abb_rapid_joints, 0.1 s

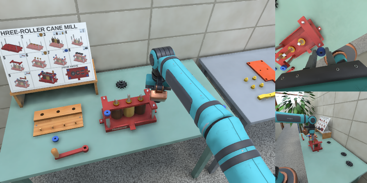R joints 23 -8 105 0 83 -157, 532 -200 188, 0 0 -100, -72 -70 0, 28. Camera 127 289 869, 51 -47 -72, -65 -76 4
MoveAbsJ [23.0,-8.2,105.1,-0.2,83.0,-157.1], vmax, fine, tool0;
g_MoveTo 28.0;

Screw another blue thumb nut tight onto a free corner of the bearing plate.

MoveAbsJ [22.7,-7.4,108.0,0.2,79.2,-163.7], vmax, fine, tool0;
g_MoveTo 18.3;
